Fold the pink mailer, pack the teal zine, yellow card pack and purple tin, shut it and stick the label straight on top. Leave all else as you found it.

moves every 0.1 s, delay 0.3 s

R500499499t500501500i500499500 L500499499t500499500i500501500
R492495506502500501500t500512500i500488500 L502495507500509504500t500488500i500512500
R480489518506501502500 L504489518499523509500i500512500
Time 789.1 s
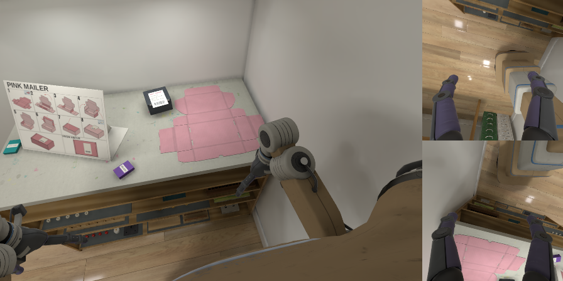C552 R537647325500600500411500455126t500426646i500574647e561609265 L398647276500600500589500545126t500575646i500426647e425607216 E473552

R472486526509501502500t500510499i500490499 L506485526499533512500t500490500i500511500
R469485528509501502500t500507499i500490499 L507484529499536513500t500493500i500511500
R469484528509501503500t500506500i500489500 L507483529499536514500t500494500i500511500
R469484527510501503500t500505500i500488500 L506483528499536513500t500495500i500511500
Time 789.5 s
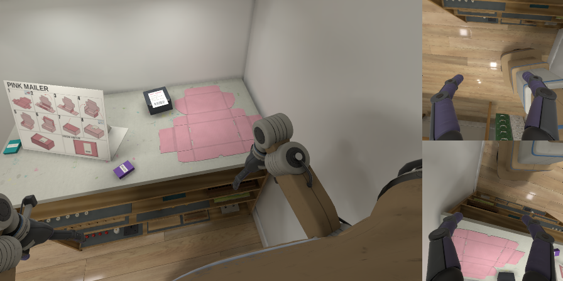C552 R531644330498600505410501456109t500437646i500562647e560609268 L399645281491600500596508525109t500563646i500437647e423606218 E473552

R469485526510501503500t500506500i500488500 L506484526499535513500t500494500i500511500
R469485527510502504500t500507500i500488500 L506484526498535513500t500493500i500511500
R470485527509502505500t500508500i500488500 L506484527498534513500t500492500i500511500
R469484527509501505500t500508500i500488500 L506484528498535514500t500492500i500512500
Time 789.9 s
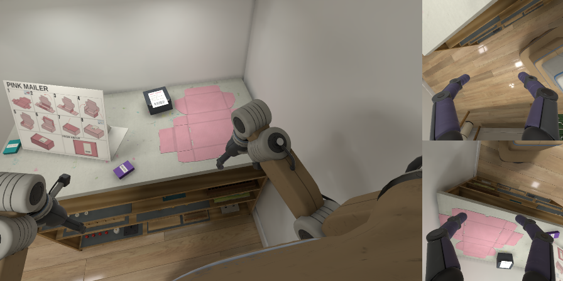C552 R517638343496598519410505457088t500444646i500549647e557608279 L401638294473596507592528472089t500556646i500450647e418603224 E473552

R470484527508500506500t500508500i500495500 L506484527498535514500t500492500i500510500
R470485527508500507500t500508500i500495500 L506484527497535513500t500492500i500505500
R469485527507500508500t500509500 L506484528497535513500t500493500i500503500
R470484527507500508500t500502500i500494499 L505484527497535513500t500498500
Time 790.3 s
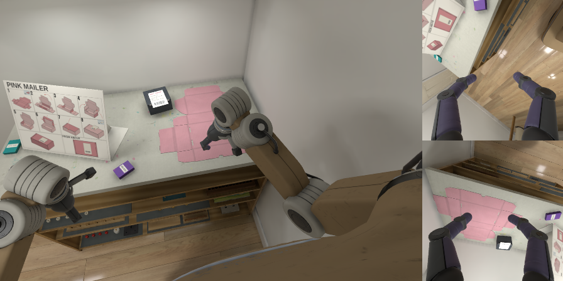C552 R504632355491595531408505460064t500454646i500535647e552604289 L404632306460589521558542431066t500546647i500464647e414600230 E473552

R470484527507500508500t500512498i500479495 L504483527497536512500t500493499i500514497
R470485526507499508500t500505500i500500501 L504484526498536510500t500495500i500501500
R470485527507499508500t500501500i500504501 L504484526499536509500t500495500i500498500
R471484527507500508500t500499501i500510502 L504484526499536509500t500497500
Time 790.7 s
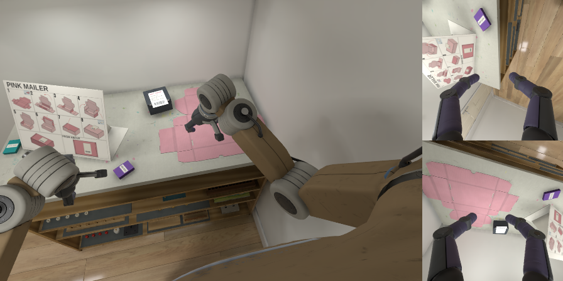C552 R491626368482589541408499460051t500462646i500530646e546600297 L406625319459583539506545411054t500539646i500468647e411596235 E473552

R470484527508500508500 L504484526499537509500e499489516
R470485527508499507500 L503483527499537509500t500499500e495484520
R478489520505499506500 L502487519499527507500
R491494508 L502493507500512503500
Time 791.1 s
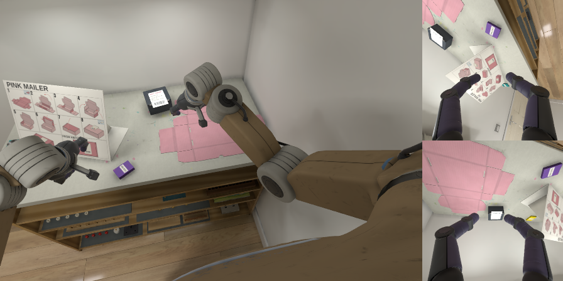C552 R478620380472583549409493460047t500467646i500530647e539594303 L408619331473579555454540421047t500533646i500469646e412594238 E473552

R499497500
R502498498501500500500
hold
hold
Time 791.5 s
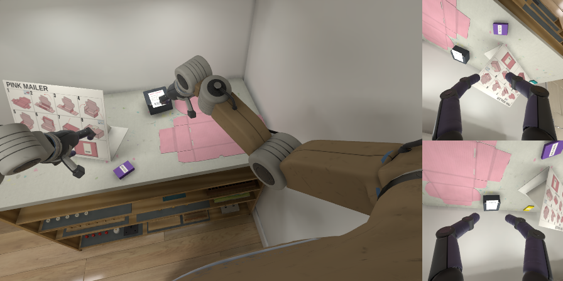C552 R470617387467578553410490458047t500468646i500531647e534589307 L409615338485578561428534439047t500532646i500469646e411590243 E473552

R500499499
hold
L500497498
hold
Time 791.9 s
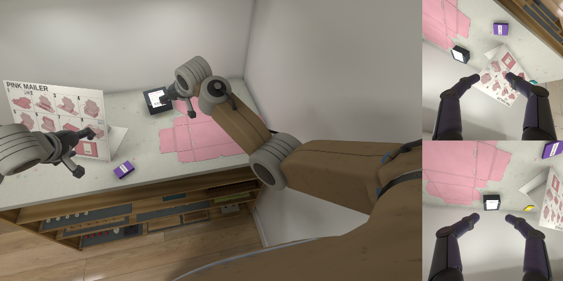C552 R470617387467578553410490458047t500468646i500531647e534589307 L409615338485578561428534439047t500532646i500469646e410590244 E473552

hold
hold
B502500498
B507499491
B513498482
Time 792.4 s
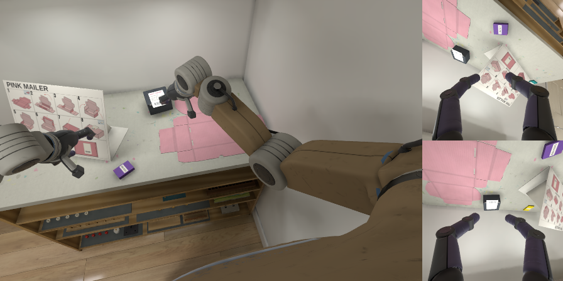C552 R470617387467578553410490458047t500468646i500531647e534589307 L409615338485578561429534439047t500532646i500469646e411590244 E473552

B519497474
B525495467
B530494460
B534494454
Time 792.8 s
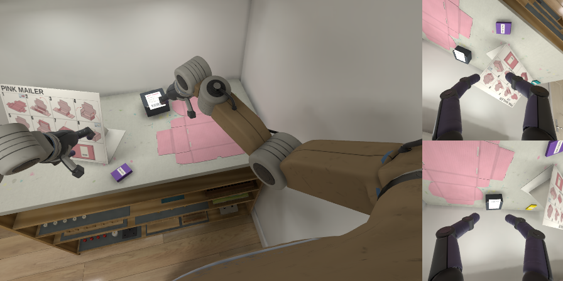C552 R470617388467578554410490458047t500468646i500531647e534589309 L409615338485577561429534439047t500532646i500469646e410590245 E473552

B538493449
B540492447
L502498499 B540492447
B539492448
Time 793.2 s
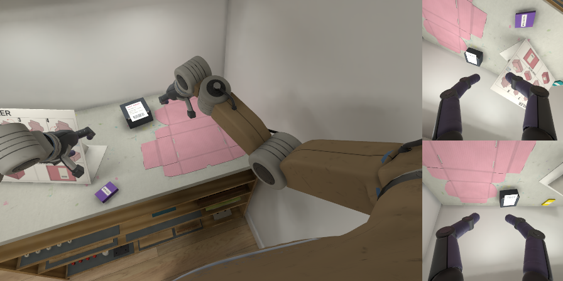C552 R470617388467578553410490458047t500468646i500531647e534589308 L409615338485578561429534439047t500532646i500469646e410590244 E473552

B538493449
B534494454
B532494459
B527495465
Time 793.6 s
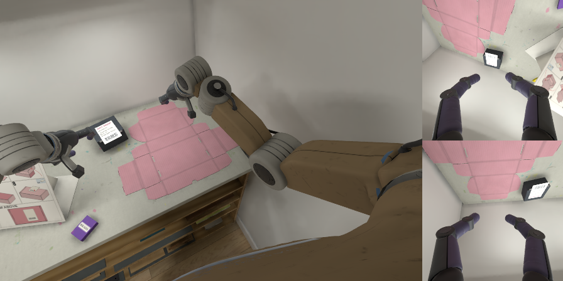C552 R470617387467578553410490458047t500468646i500531647e535589307 L409615338485578561429534439047t500532646i500469646e411590244 E473552

B520496473
B514498481
B507499490
hold
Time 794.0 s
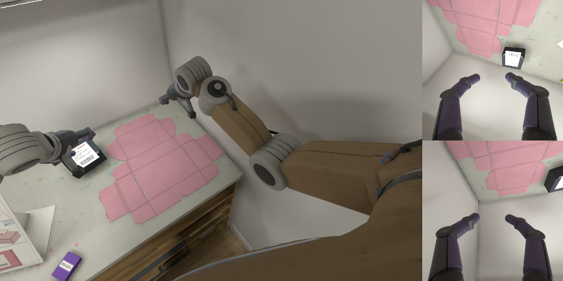C552 R470617387467578553410490458047t500468646i500531647e535589306 L409615337485578561429534439047t500532646i500469646e411590243 E473552

hold
hold
hold
hold
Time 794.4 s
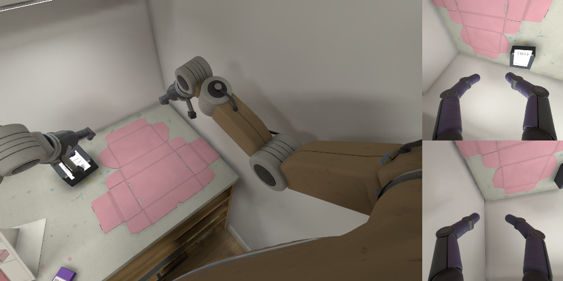C552 R470617387467578553410490458047t500468646i500531647e535589306 L409615337485578561429534439047t500532646i500469646e411590243 E473552

hold
hold
hold
R501500499 L501500498
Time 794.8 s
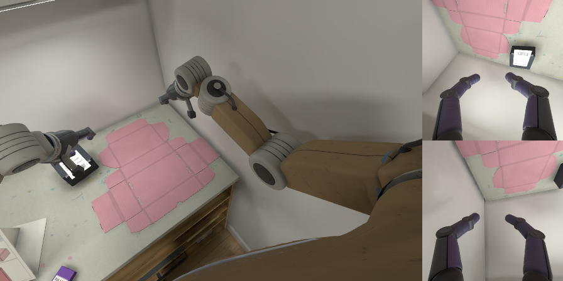C552 R470617387467578553410490458047t500468646i500531647e534589307 L409615338485578561429534439047t500532646i500469646e411590244 E473552

R501504499e500502504 L500504499e499504501
R501509499e501508505 L500509499e500510502
R501514499e501514505 L501514499e500516502
R501518499e501517504 L501518499e499519501
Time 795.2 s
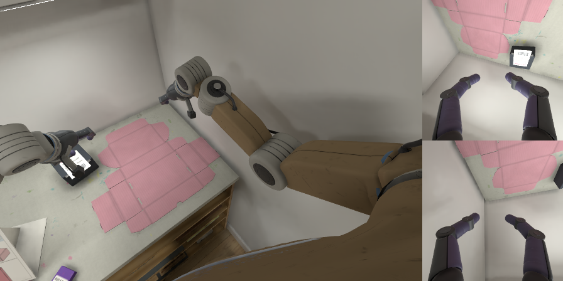C552 R470617387467578553410490458047t500468646i500531647e535589308 L409615338485578561429534439047t500532646i500469646e410590244 E473552

R501523499e502519504 L501523498e497520499
R500524498e502519504 L501524498e496520498
R500521498e501518503 L500521498e497519500
R501519499e500518503 L501519498e499519501
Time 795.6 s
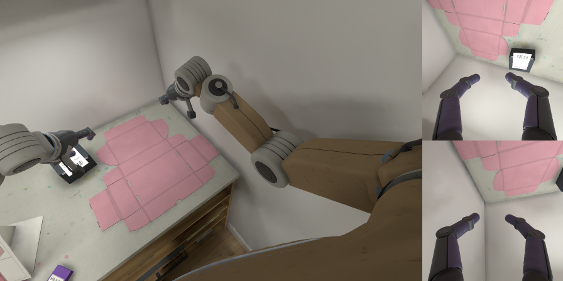C552 R470617387467578553410490459047t500468646i500531647e536589308 L409615338485578561429534439047t500532646i500469646e411590243 E473552

R501518499e499518503 L501518499e500520501
R501519499e499518503 L501519499e499519501
R501518499e500518503 L501518499e499519502
R501519499e500519503 L500519499e499520502
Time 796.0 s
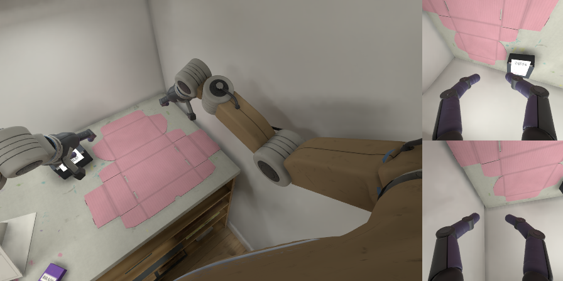C552 R470619387467578553410490458047t500468646i500531647e537589309 L409617337485578561429534439047t500532646i500469646e410591243 E473552

R501519499e500518503 L500519499e499520501
R500519499e500518503 L501519498e499519501
R500519499e499518503 L501519498e499520501
R501519499e499518503 L501519499e499520501
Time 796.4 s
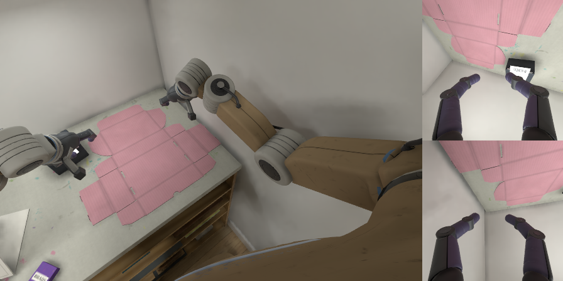C552 R470618387467578553410490458047t500468646i500531647e537588310 L409616338485578561429534439047t500532646i500469646e411591242 E473552

R501519498e500519503 L501519499e500520502
R501519498e500519503 L501519499e500520502
R500519499e499519503 L500518499e500520502
R500520499e499518503 L500520498e499520501
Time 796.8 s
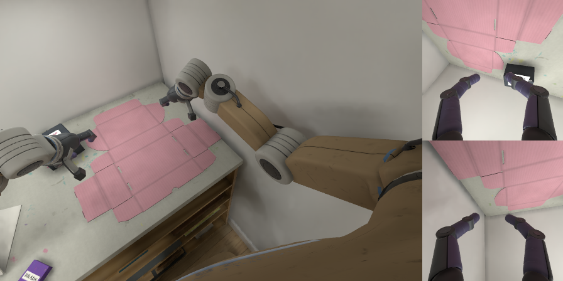C552 R470619387467578553410490458047t500468646i500531647e538589310 L409617337485578561429534439047t500532646i500469646e411592242 E473552

R501519499e500518504 L500519498e499520501
R501519499e500519504 L500519498e500521502
R501517499e499519504 L501516499e502521503
R501514499e499518504 L500514499e504520505
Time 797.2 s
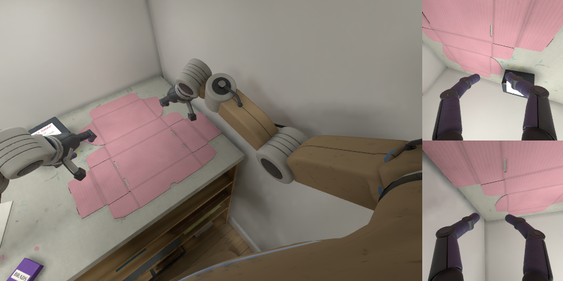C552 R470619386467578553410490458047t500468646i500531647e539588311 L409617337485578561429534439047t500532646i500469646e412592242 E473552

R501509499e499513504 L501510499e504516504
R500503499e499504504 Le501507502
hold
L500499499
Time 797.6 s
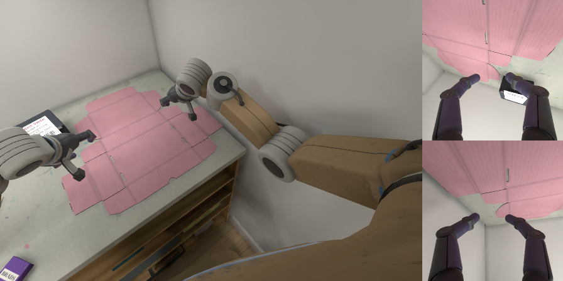C552 R470617386467578553410490458047t500468646i500531647e539588311 L410615336485578561428534439047t500532646i500469646e413592242 E473552

R501500499
hold
hold
hold
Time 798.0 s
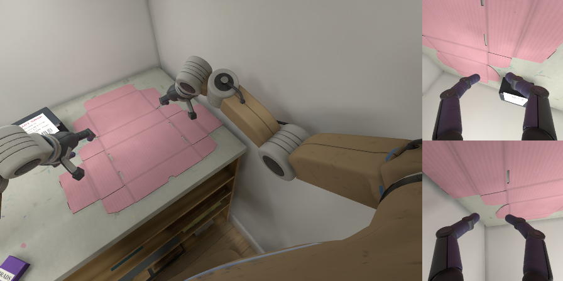C552 R470616386467578554410490458047t500468646i500531647e539587312 L410615336485578561429534439047t500532646i500469646e414592242 E473552

Re495502496
Re492504492
hold
hold
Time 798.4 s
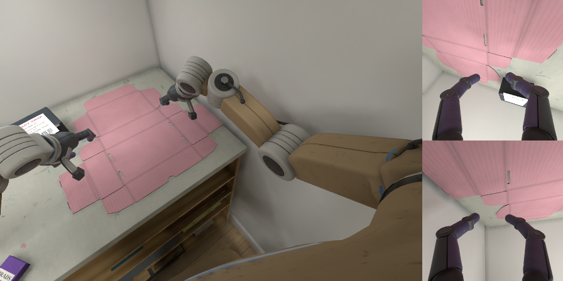C552 R471617386467578553410490458047t500468646i500531647e540587312 L410615336485578561429534439047t500532646i500469646e414592242 E473552

hold
R500509509 L492508502
R500519519 L483519506500499501500
R500523522501501500500 L478524508499499502500
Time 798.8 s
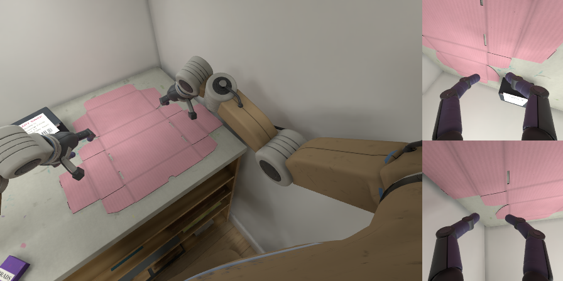C552 R470617386467578553410490458047t500468646i500531647e538589309 L410615336485578561429534439047t500532646i500469646e414592242 E473552

R500524521 L479525507
R500526518501501500500 L482527505
R501525512 L487526503501500501500
R504514496499501501500 L494516497500501502500
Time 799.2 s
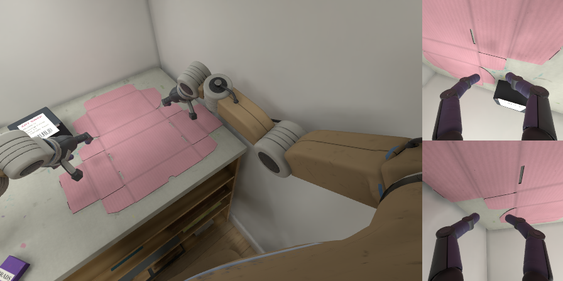C552 R470625394467578554409490459047t500468646i500531647e537585312 L403623339483578560429532438047t500532646i500469646e407590241 E473552

R508503482498500503500 L500505491500502502500
R511501475496500505500 L504502489500502502500
R511501474496499506500e512523480 L504502489499502502500t500504500
R511501475495499505500e508520479 L504502489499503502500
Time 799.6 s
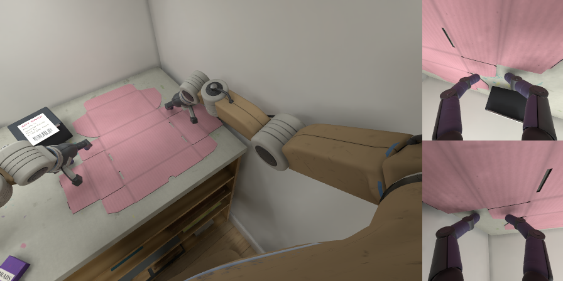C552 R471633396467578554409489460047t500468646i500531647e535582315 L398631340482578560427531439044t500530646i500469646e403588239 E473552

R511501474495499505500 L504502488499503502500t500505501
R511501473495500505500 L504502488499503501500
R510501473495501504500 L505502489499503501500t500505501
R510502475496502503500t500498501 L505502489499503502500t500505501
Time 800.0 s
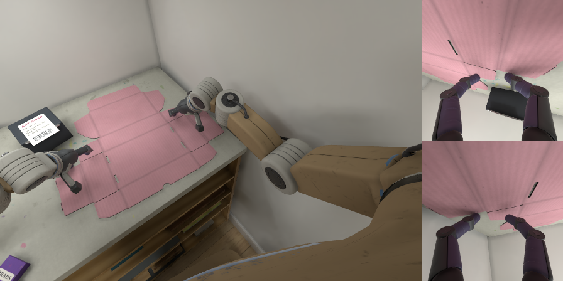C552 R475632385460577549411480459046t500469646i500531647e542594304 L400632336482577561424528442045t500530645i500469646e401590235 E473552

R510502475498503502500 L504503489499503502500
R509502474498503501500 L504503489499503501500
R508502474498504501500 L505503488499503501500
R508503474498504501500 L505503488499502501500t500504501
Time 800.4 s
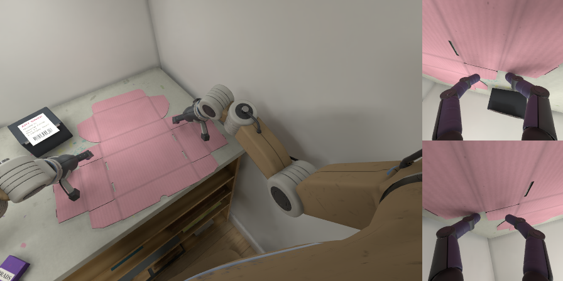C552 R479632376457577547411474462046t500469646i500531647e544599298 L401632333482577561421525444047t500532646i500469646e401591233 E473552

R508503476498503501500t500498500 L504503489499502501500
R506503483t500497500 L503503492
R503503492498501500500
hold
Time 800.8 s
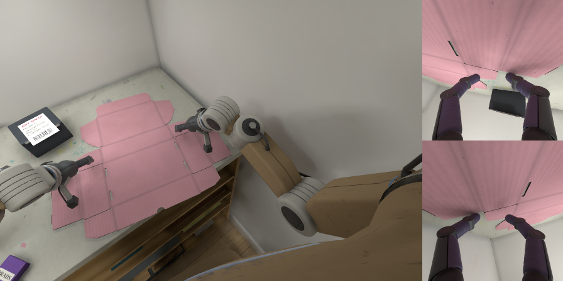C552 R482631366459577549410473467046t500468646i500531647e549604290 L402632329482577561418523447047t500533646i500469646e400593230 E473552

hold
Rt500496501
B492504500
B477510499
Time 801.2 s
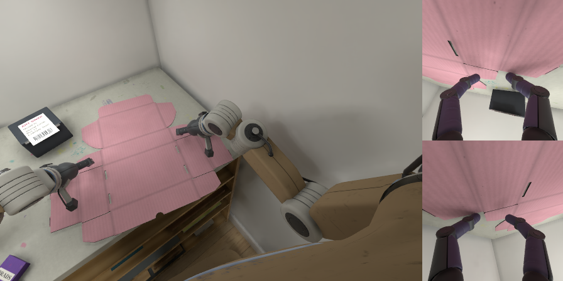C552 R483631364459577549409473468046t500469646i500531647e551605288 L402632328482577561417522448047t500533646i500469646e399593229 E473552

Rt500496501 B464515498
B457518498
Rt500496501 B456519498
L500502500499500499500t500504501 B462516499
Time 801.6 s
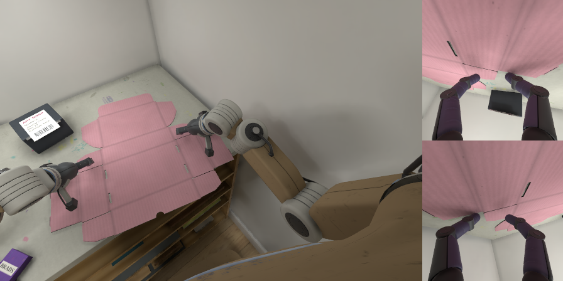C552 R483631363459577549409473468046t500468646i500531647e550605288 L403632327482577561417522448046t500532646i500469646e399593229 E473552

B473511499
Rt500497501
hold
hold
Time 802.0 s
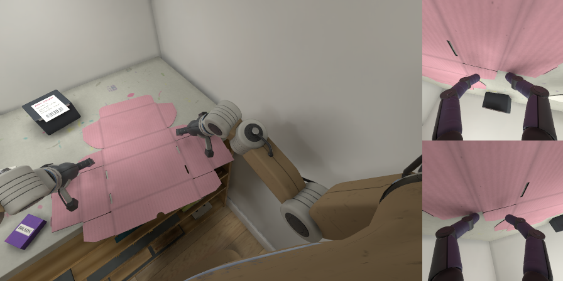C552 R483631364460577549409473468048t500467646i500531647e550605290 L403632328482577561417522448047t500532646i500469646e400593232 E473552

Rt500497501
hold
Rt500496501
hold
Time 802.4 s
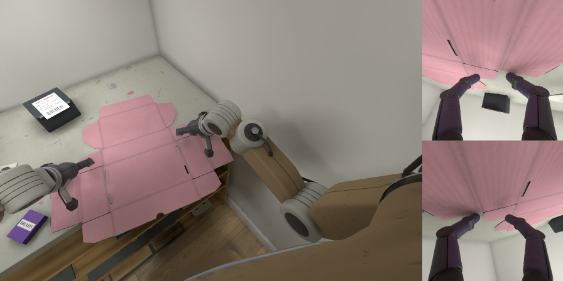C552 R483631364460578549409473468046t500468646i500531647e550605288 L402632328482578560417521448048t500533646i500469646e400593230 E473552

hold
R500499500500500500500 L500499500500500500500
hold
R501500500t500496501e502495499 L501500499t500502500e498494498
Re504490498 L501500498t500501500e497489496
Re506487500 Le497485496
Rt500498500e506485500 Le497483497
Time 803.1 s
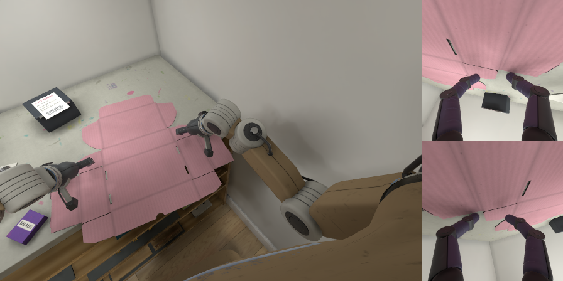C552 R483631364460578549409474468048t500467646i500531647e551604288 L403632328482578560417521448049t500534647i500469646e400593230 E473552

Re505482500 Lt500500501e498481497
Re505481500 Lt500499500e499480498
Re504480501 Le500480499
Rt500499500e503480500 Le501480500
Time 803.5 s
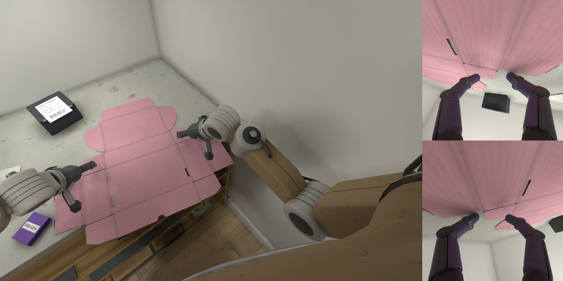C552 R483636364460578549409473468048t500467647i500531647e553605288 L403637328482578560417521448049t500534646i500469646e399593228 E473552

Re502479500 Le503480501
Re501479500 Le504481501
Re500481501 Le504483502
Rt500499500e499484501 Le504485502
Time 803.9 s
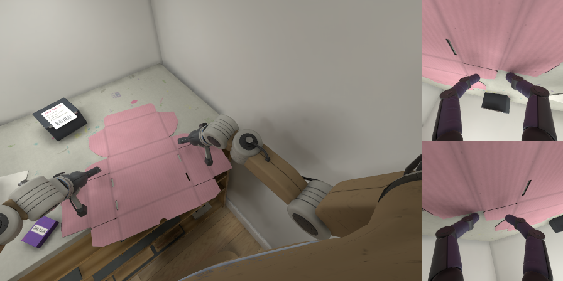C552 R483645364460578549409473468048t500467646i500531647e555605289 L402646328482578560417521448048t500533646i500469646e398593228 E473552

Re498486501 L501499499e504488502
R501499498e498490501 Le503491502
Re498493501
hold
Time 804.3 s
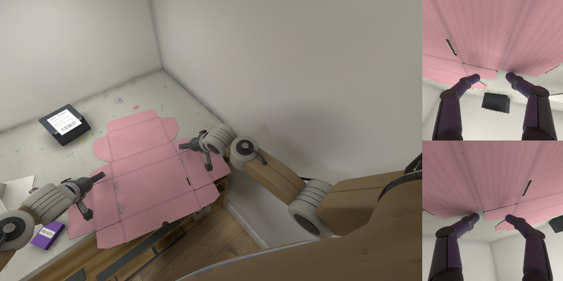C552 R482654365460578549409473468047t500467646i500531647e555604289 L402654329482578560417521448047t500533646i500469646e400593229 E473552

R500499499
Rt500499501
Lt500499500
hold
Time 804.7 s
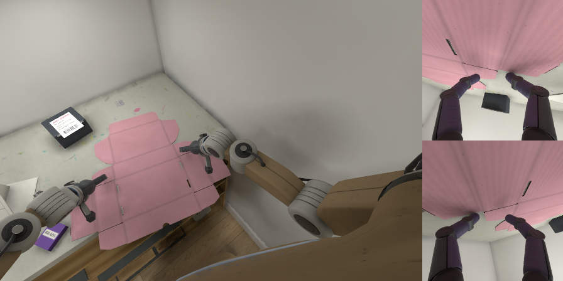C552 R483656365460578549409473468047t500467646i500531647e555605289 L402657329482578560417521448047t500532646i500469646e400594229 E473552

R499498498 L502498500t500505500i500495500
R495490488499496499500 L503494504502503497500t500515500i500487500
R490481474499492497500 L503489509504507494500t500517499
R485483462499488495500t500501500 L500489508506510492500t500513499
R481492454499485494500t500501499 L498493504507511491500t500502500
R479497450499483493500 L497496501507512490500t500497501
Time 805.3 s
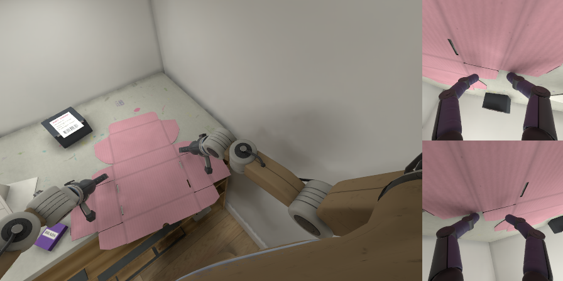C552 R482655362460578547409474466048t500467647i500531647e555605288 L403656329484578561417523449057t500538646i500464647e400593229 E473552

R479499450498483493500 L498496502507513490500
R479499450498484493500 L498496501507512490500
R480500452498485494500 L498496501507512490500t500499500
R486509465498489495500 L498496502507512491500
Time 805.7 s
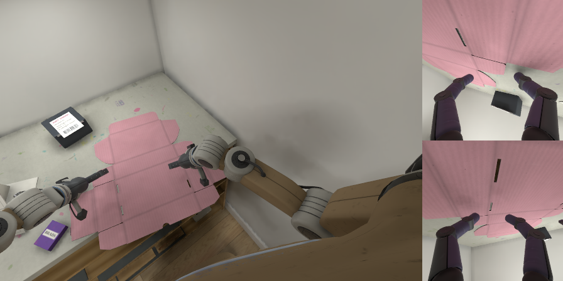C552 R474651344458583538416481449047t500468646i500531647e555606284 L403654332504572569414537465075t500547646i500456646e396592228 E473552

R493519481498493497500 L498496502507512491500
R498518493499497498500 L500497501504508494500
R500511498
R501506499
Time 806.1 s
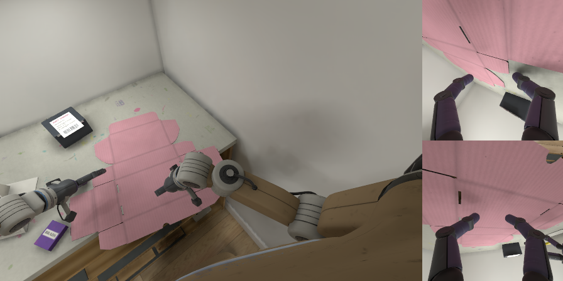C552 R466653325459587527427487433047t500467646i500531647e552606283 L402653334526563573416552485073t500545646i500456646e394588231 E473552

L501497498500500500500
R501500499499500500500 L501498499
Rt500501501
R501500500
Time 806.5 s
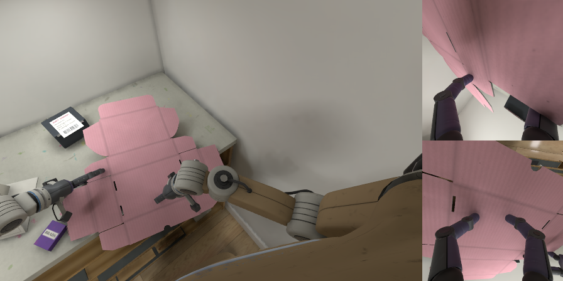C552 R465659323460588526429488431047t500467646i500531647e552606283 L402652334534559573418557493073t500545646i500456646e394585235 E473552

hold
hold
L502498499
hold
